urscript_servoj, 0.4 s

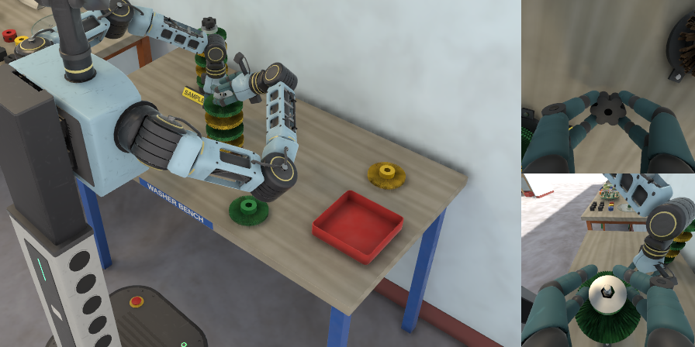R joints 50 34 -48 95 108 -70 34, 469 6 252, -14 87 -47, 99 15 -1, 19, tips 19 -21 129, 19 14 127, -19 32 131, -19 -33 131. L joints 93 17 -125 62 110 -62 62, 570 143 65, -1 0 -100, -92 -39 1, 23, tips 19 21 129, 19 -18 130, -19 -20 130, -19 18 130. Torso joints 674. Base. Camera -528 -1114 1244, 54 53 -66, 69 -72 0
servoj([0.8791, 0.5980, -0.8406, 1.6576, 1.8933, -1.2190, 0.5855]) # right
rq_move(212) # right
set_thumb([0.019, -0.021, 0.129]) # right
set_index([0.019, 0.014, 0.127]) # right
set_middle([-0.019, 0.032, 0.131]) # right
set_ring([-0.019, -0.033, 0.131]) # right
servoj([1.6232, 0.2985, -2.1746, 1.0819, 1.9248, -1.0882, 1.0832]) # left
rq_move(203) # left
set_thumb([0.019, 0.021, 0.129]) # left
set_index([0.019, -0.018, 0.130]) # left
set_middle([-0.019, -0.020, 0.130]) # left
set_ring([-0.019, 0.018, 0.130]) # left
set_torso([0.674])
set_base([0.000, 0.000, 0.0000])

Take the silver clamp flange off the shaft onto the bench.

servoj([0.8788, 0.5983, -0.8400, 1.6569, 1.8943, -1.2196, 0.5846]) # right
rq_move(152) # right
set_thumb([0.019, -0.031, 0.131]) # right
set_index([0.019, 0.031, 0.131]) # right
set_middle([-0.019, 0.030, 0.131]) # right
set_ring([-0.019, -0.029, 0.131]) # right
servoj([1.5086, 0.2561, -2.1625, 0.9739, 1.8849, -1.0425, 0.9501]) # left
rq_move(238) # left
set_thumb([0.019, 0.007, 0.124]) # left
set_index([0.019, 0.004, 0.119]) # left
set_middle([-0.019, 0.002, 0.119]) # left
set_ring([-0.019, -0.003, 0.119]) # left
set_base([0.000, 0.000, -0.0003])
